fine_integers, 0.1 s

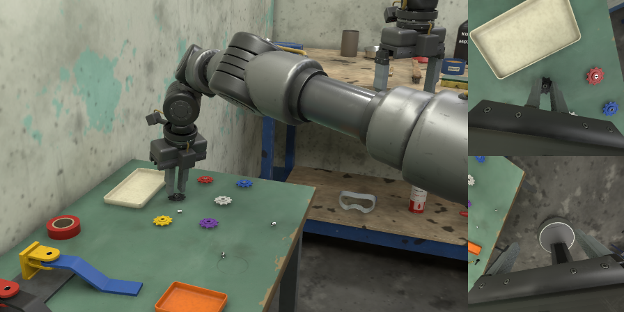R 455 47 266, 0 0 -100, 0 -100 0, 110. L 726 404 26, 21 3 -98, 14 -99 0, 18. Camera -227 740 523, 82 -41 -39, -44 -90 1
45490,4668,26645,31408,0,-7,11000,72629,40447,2627,-31049,-2192,-3251,1800

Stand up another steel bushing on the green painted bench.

45478,4680,26646,31410,0,-9,11000,71356,40486,3582,-30978,-1644,-4159,1800
